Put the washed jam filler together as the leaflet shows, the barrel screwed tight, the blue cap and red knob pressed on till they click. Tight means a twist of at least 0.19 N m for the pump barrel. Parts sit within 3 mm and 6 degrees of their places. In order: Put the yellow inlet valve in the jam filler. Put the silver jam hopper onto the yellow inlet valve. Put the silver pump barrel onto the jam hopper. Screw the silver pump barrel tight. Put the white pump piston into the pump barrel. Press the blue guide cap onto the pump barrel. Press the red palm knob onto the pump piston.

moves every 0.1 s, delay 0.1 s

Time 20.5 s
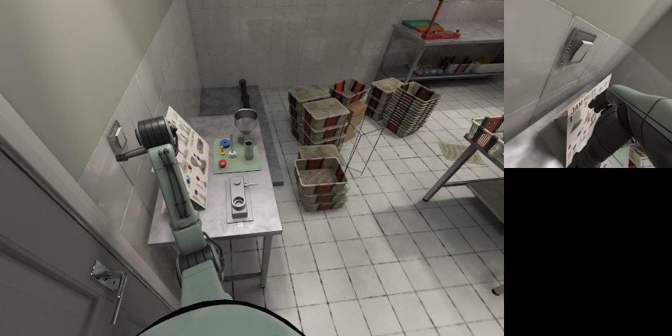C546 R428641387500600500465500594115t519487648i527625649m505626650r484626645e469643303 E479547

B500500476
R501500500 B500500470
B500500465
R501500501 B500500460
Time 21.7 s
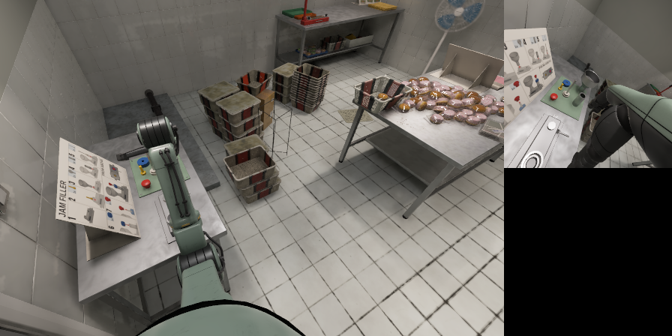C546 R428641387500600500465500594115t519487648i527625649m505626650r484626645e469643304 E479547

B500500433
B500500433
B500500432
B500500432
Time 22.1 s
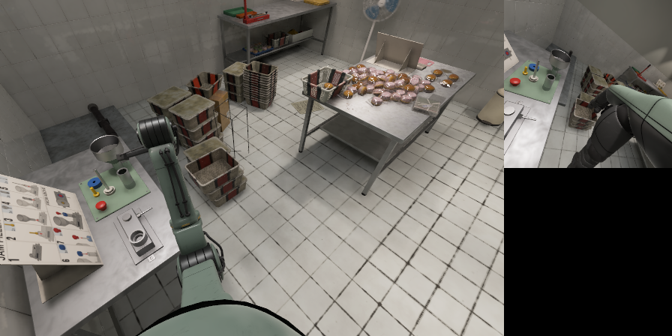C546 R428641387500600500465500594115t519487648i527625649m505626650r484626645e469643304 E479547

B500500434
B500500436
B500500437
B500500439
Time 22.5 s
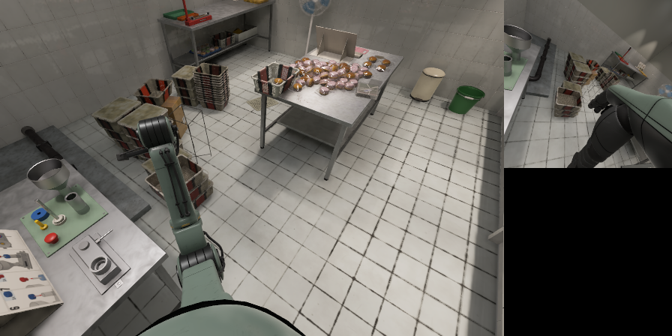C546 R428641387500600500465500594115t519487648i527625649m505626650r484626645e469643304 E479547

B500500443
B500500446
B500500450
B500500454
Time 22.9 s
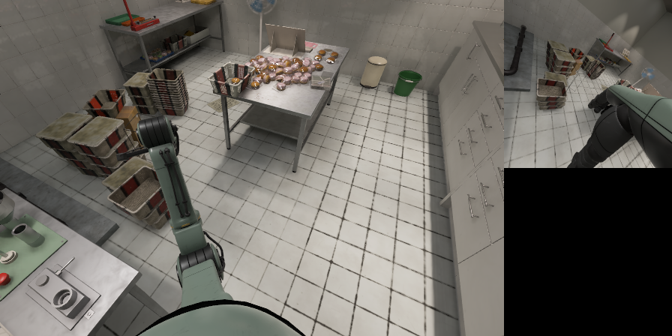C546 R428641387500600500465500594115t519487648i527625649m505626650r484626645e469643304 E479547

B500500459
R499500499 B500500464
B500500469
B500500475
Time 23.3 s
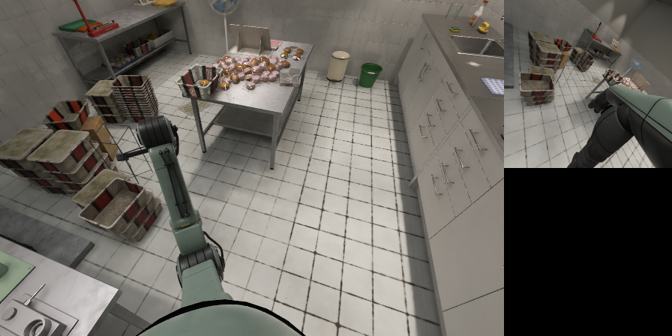C546 R428641387500600500465500594115t519487648i527625649m505626650r484626645e469643303 E479547

B500500481
B500500487
R499500499 B500500492
hold
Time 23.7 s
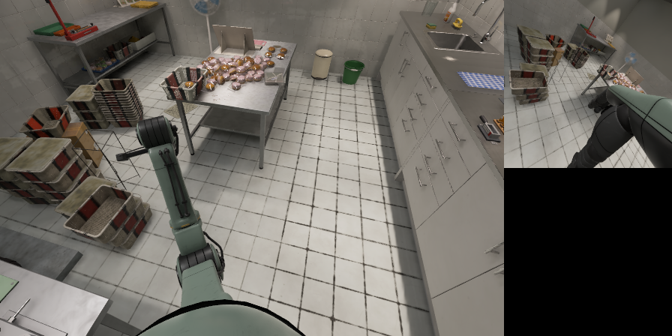C546 R428641387500600500465500594115t519487648i527625649m505626650r484626645e469643303 E479547

R499500500
hold
hold
hold
B501500498
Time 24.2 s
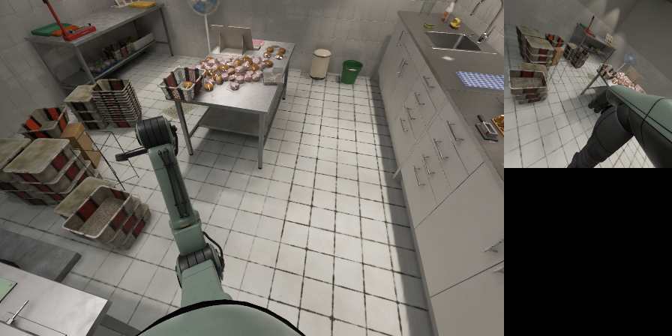C546 R428641387500600500465500594115t519487648i527625649m505626650r484626645e469643303 E479547

B506500492
B514500483
B522499474
B530499464
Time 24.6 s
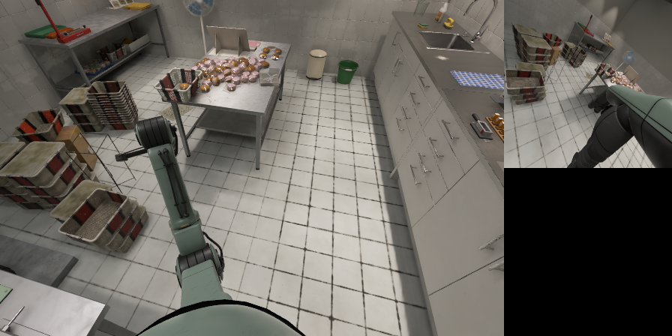C546 R428640387500600500465500594115t519487648i527625649m505626650r484626645e469643306 E479547

R501502503 B537499458
B542498451
R501500501 B546498444
R502500501 B549497441
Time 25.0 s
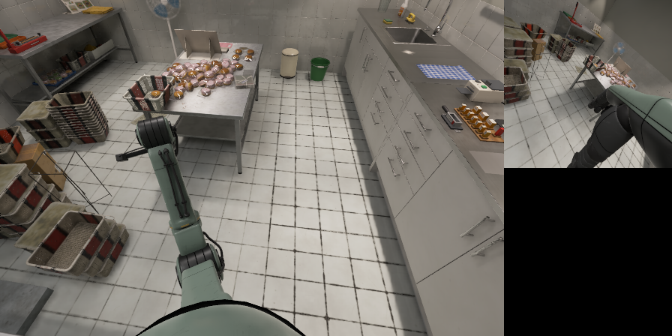C546 R428641387500600500465500594115t519487648i527625649m505626650r484626645e470643307 E479547

B552497438
B552497439
B552497440
B550497441
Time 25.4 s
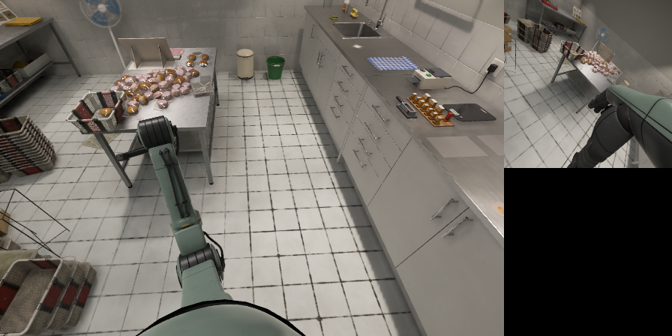C546 R428641387500600500465500594115t519487648i527625649m505626650r484626645e470643307 E479547

B547497445
B542498450
B536498458
B530499465
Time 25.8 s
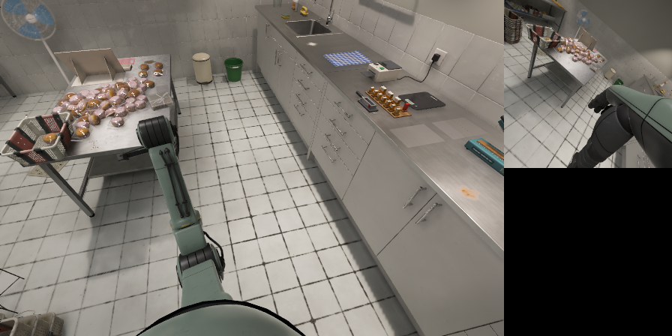C546 R428641387500600500465500594115t519487648i527625649m505626650r484626645e470643305 E479547

B523499474
R499499498 B514499482
R498499498 B506499492
R499498497 B502499500
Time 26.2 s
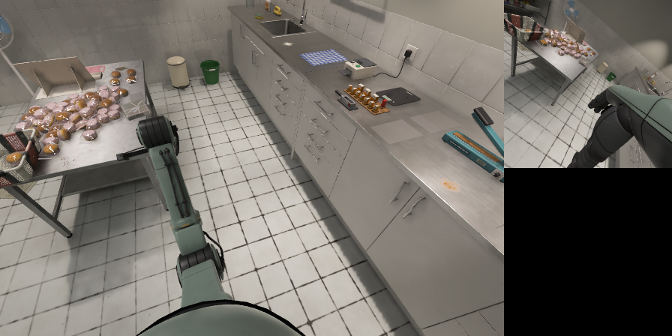C546 R428641386500600500465500594115t519487648i527625649m505626650r484626645e469643303 E479547

B503499504
B506499508
B509499513
B512500518
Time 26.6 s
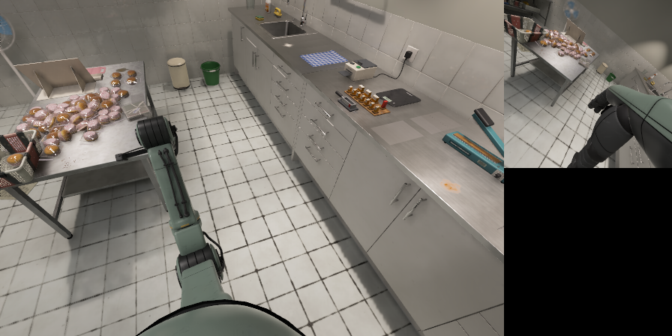C546 R428641387500600500465500594115t519487648i527625649m505626650r484626645e468643304 E479547

B514500523
R499500499 B517500526
B520500529
R499500500 B522500534
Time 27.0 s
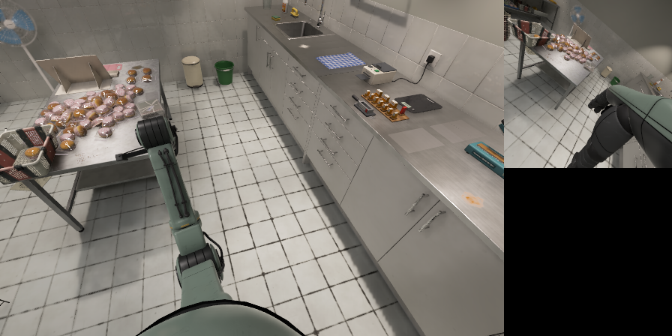C546 R428641387500600500465500594115t519487648i527625649m505626650r484626645e467643305 E479547

B525500539
B527501543
B529501547
B532501549
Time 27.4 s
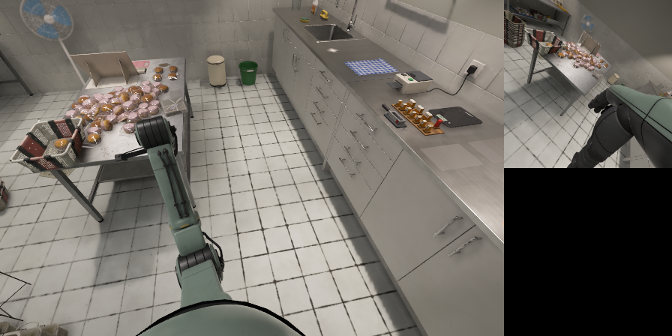C546 R427641386500600500465500594115t519487648i527625649m505626650r484626645e466643304 E479547

B534502552
R499501501 B536502557
B538502557
B540503559
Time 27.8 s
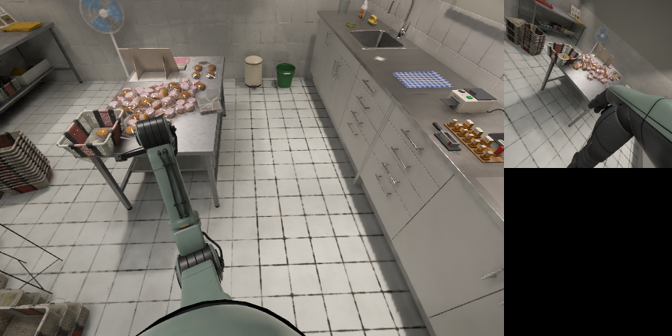C546 R427641386500600500465500594115t519487648i527625649m505626650r484626645e466643304 E479547

B541503562
B542503562
B544503563
B546504565
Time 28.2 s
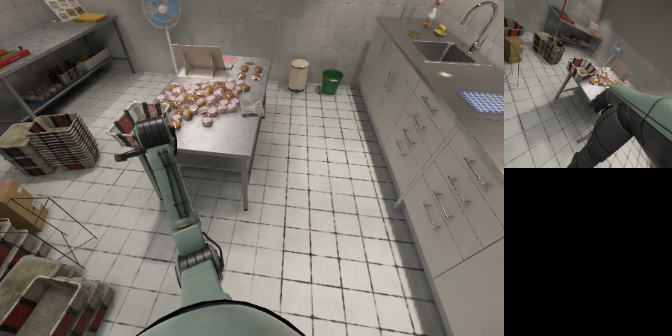C546 R427641386500600500465500594115t519487648i527625649m505626650r484626645e465643305 E479547

B546504567
B547504566
B548504566
B549504567
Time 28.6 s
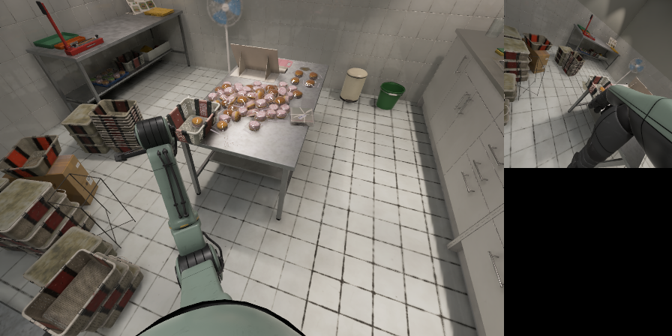C546 R427641386500600500465500594115t519487648i527625649m505626650r484626645e465643305 E479547

B549504567
B549504567
B549504568
B549504568
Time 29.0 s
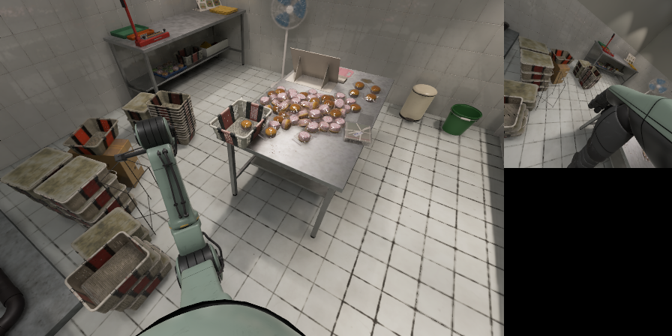C546 R427641386500600500465500594115t519487648i527625649m505626650r484626645e465643305 E479547

B549504568
B549504567
B548504566
B547504565
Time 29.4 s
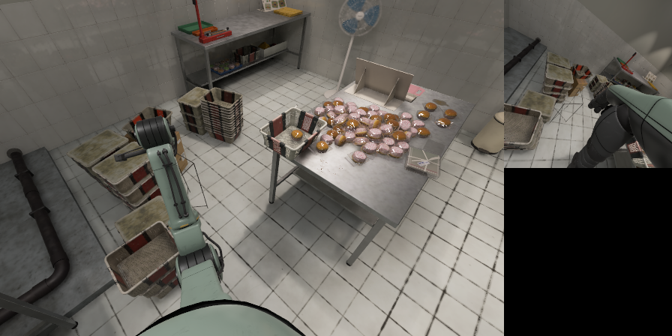C546 R427641386500600500465500594115t519487648i527625649m505626650r484626645e465643305 E479547

B546504564
B546504563
B545503561
B543503558
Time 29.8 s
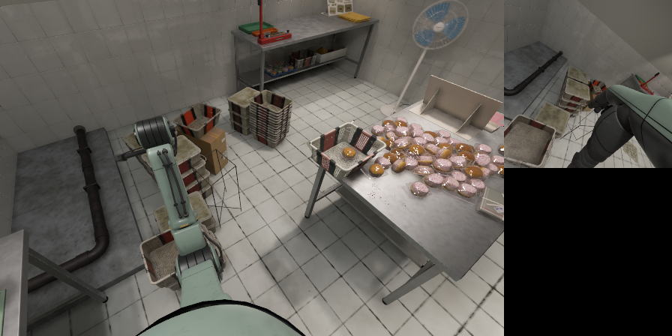C546 R427641386500600500465500594115t519487648i527625649m505626650r484626645e465643305 E479547

B541503557
B540503554
B538503551
B537502548
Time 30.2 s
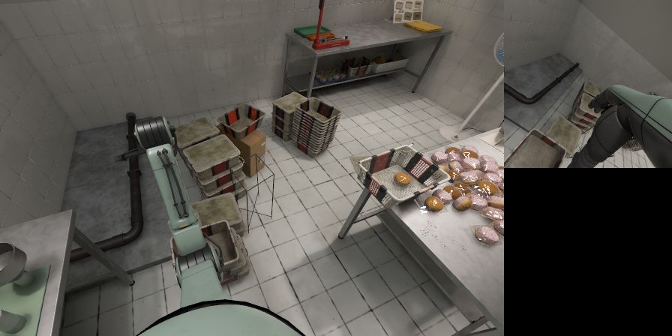C546 R427641386500600500465500594115t519487648i527625649m505626650r484626645e466643304 E479547

B535502544
B533502543
B531502540
R500499499 B528501535
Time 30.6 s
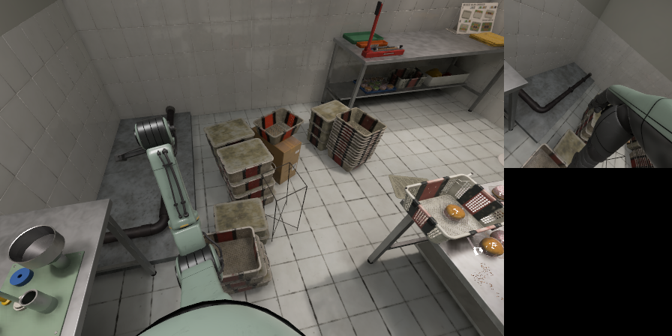C546 R427641386500600500465500594115t519487648i527625649m505626650r484626645e466643304 E479547

B526501532
R502499500 B524501530
B521501526
B519501523
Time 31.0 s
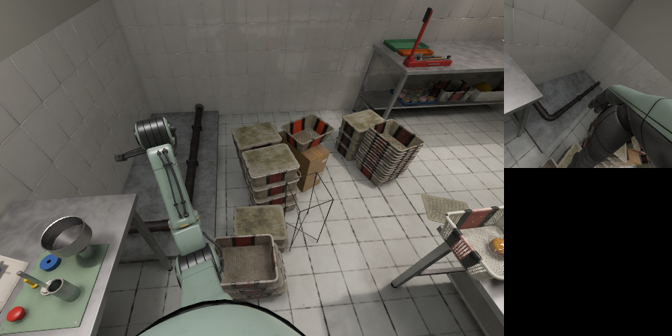C546 R428641386500600500465500594115t519487648i527625649m505626650r484626645e467643304 E479547

B516501520
B513500517
R501500500 B511500514
B509500512
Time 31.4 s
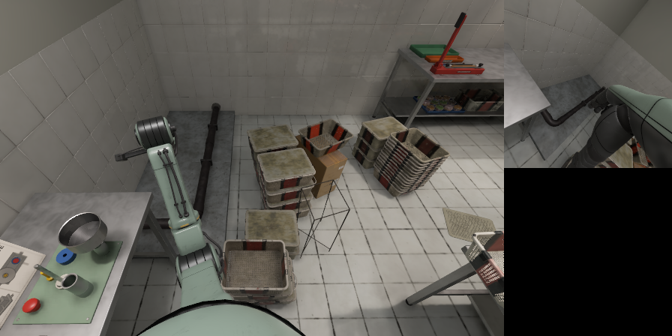C546 R428641387500600500465500594115t519487648i527625649m505626650r484626645e468643304 E479547

B506500509
hold
hold
hold
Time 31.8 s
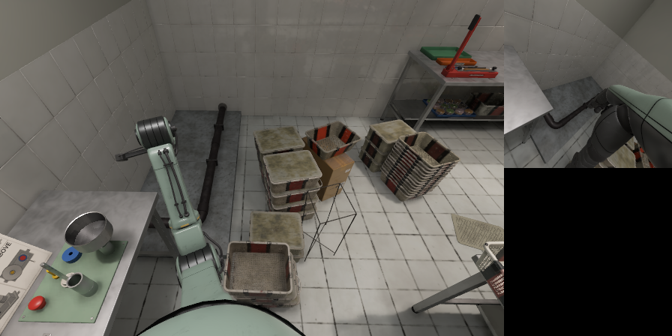C546 R428641387500600500465500594115t519487648i527625649m505626650r484626645e469643303 E479547

R501499499
R500500500
hold
hold
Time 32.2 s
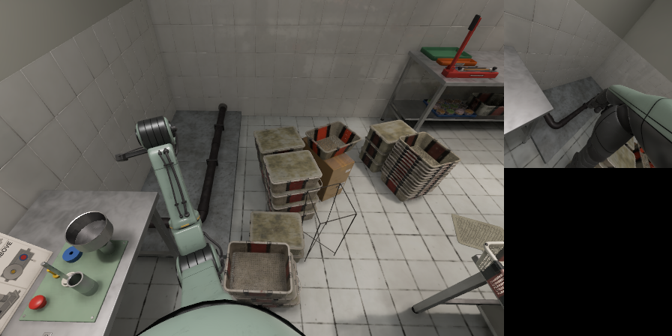C546 R428641387500600500465500594115t519487648i527625649m505626650r484626645e469643303 E479547

hold
hold
hold
E502500
E516500
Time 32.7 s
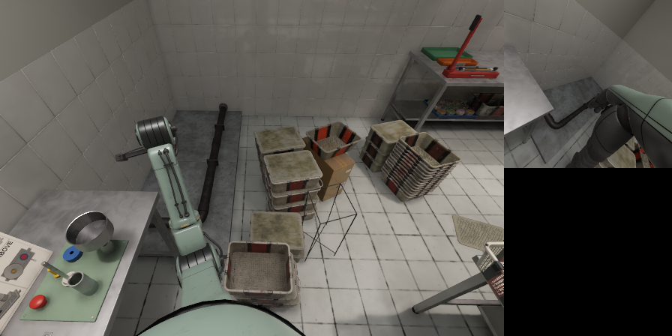C546 R428641387500600500465500594115t519487648i527625649m505626650r484626645e469643303 E479547

E542501
E575502
E606502
E629503
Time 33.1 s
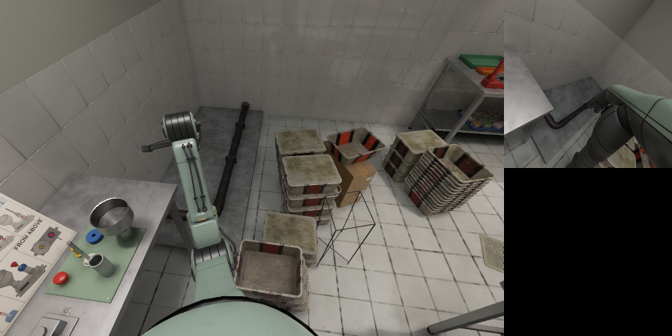C546 R462641398500600500485500599115t519487648i527625649m505626650r484626645e484643308 E491547

E641503
E641503
E628503
E605502
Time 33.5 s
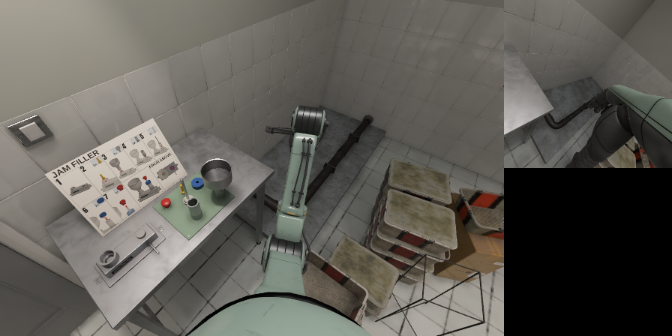C547 R564641391500600500544500590115t519487648i527625649m505626650r484626645e531643304 E526548

E572501
hold
hold
hold
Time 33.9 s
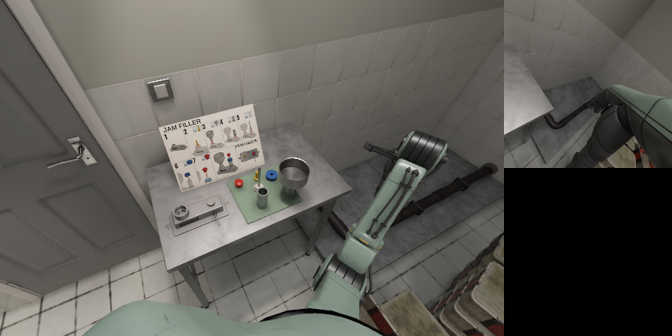C547 R609640364500600500569500572115t519487648i527625649m505626650r484626645e552642291 E544548

hold
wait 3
Rm500499500
Ri498500500m500486501r500492501
Ri495500500m500449484r500462497
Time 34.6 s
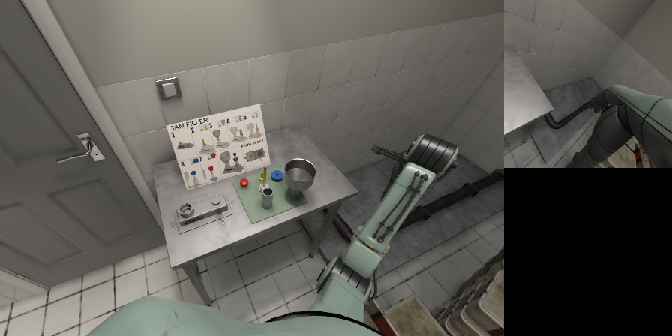C547 R611640362500600500570500571115t519487648i527625649m505622650r484624646e552642291 E545548

Ri493500499m502433456r502428468
Rm503449447r502437444
Rm502479462r504467442
Rr501493466
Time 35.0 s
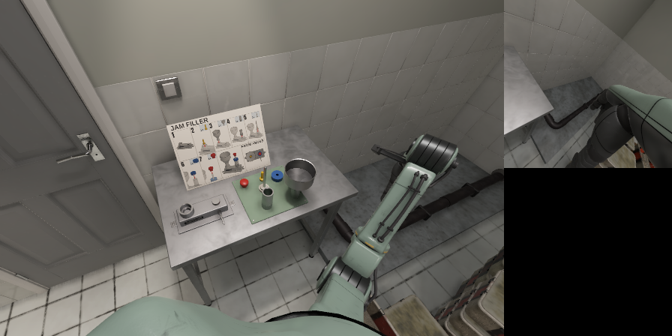C547 R611640362500600500570500571083t520487647i520625648m508554598r486549593e552642291 E545548

Rm500498492
Rm500500495r500500496
hold
hold
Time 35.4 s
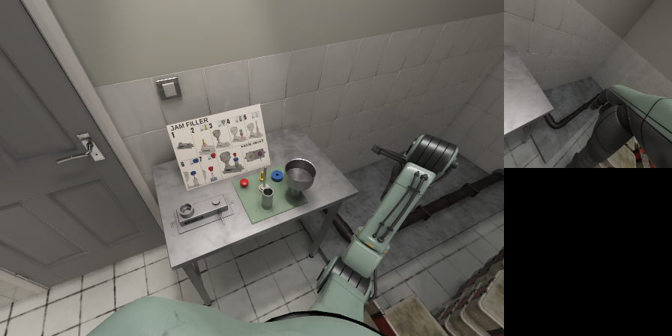C547 R611640362500600500570500571083t520487647i520625648m507553590r486549580e552642291 E545548

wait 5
R498490501t500502501i500492502
R493481504500499499500t500505501i500488502
R480480512499497498500t500508501i500486501
R466485520499495497500t500511501i500488500
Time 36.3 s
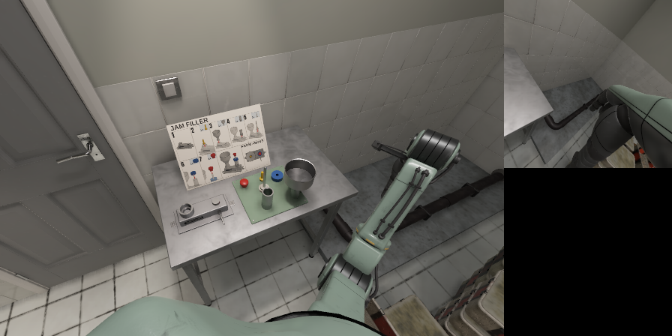C547 R608635364501600500569499572075t520490648i520615650m507553590r486549580e552640294 E545548

R458494526499494495500t500510501i500490500
R455504527498494495500t500507499i500490500
R454510527498494495500t500505498i500490500
R455513527499493496500t500507499i500489500
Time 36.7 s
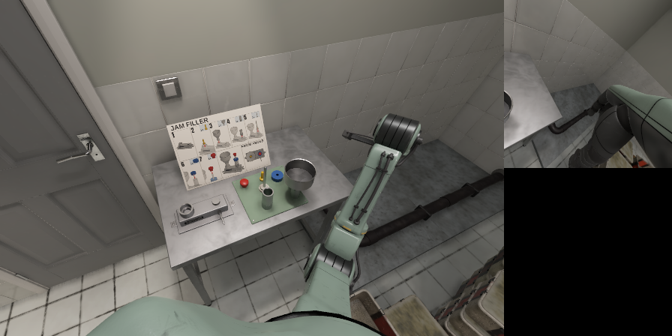C547 R590634375508600498563496578056t520502649i520601650m507553590r486549580e540642300 E545548

R456514527499493496500t500509500i500489500
R456513527499494495500t500510500i500489500
R455513527498494495500t500511500i500489500
R455514526498493496500t499511500i500489500
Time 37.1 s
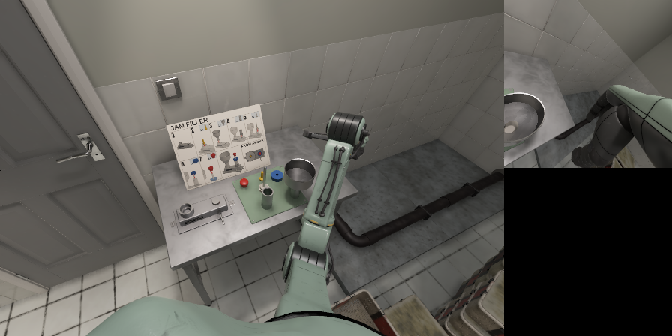C547 R570640387516599497554494584038t520513649i520588650m508553590r486549580e528644302 E545548

R455513527499493496500t500511500i500495500
R456513526498494496500t500511500i500495500
R456513526498494496500t500511500
R455513527498493496500t500506500i500499500
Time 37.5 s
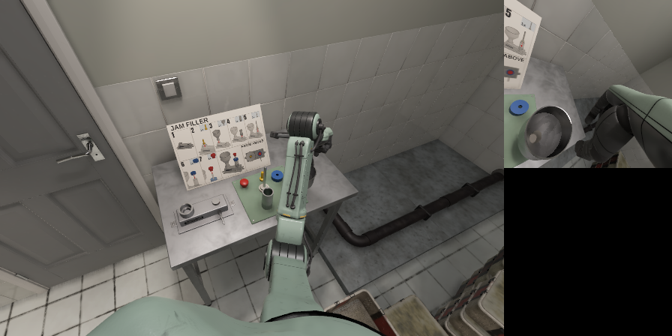C547 R550646399523597495545494589020t519526649i520579650m508553590r486549580e517643306 E545548

R455513527498493496500t500506499i501491498m500500498r500500499
R456513527498494496500t500501500i500499500m501500500r500499500
R457515525498494496500t500503500i500501500
R460517524499494496500t500505499i500498499m500499500
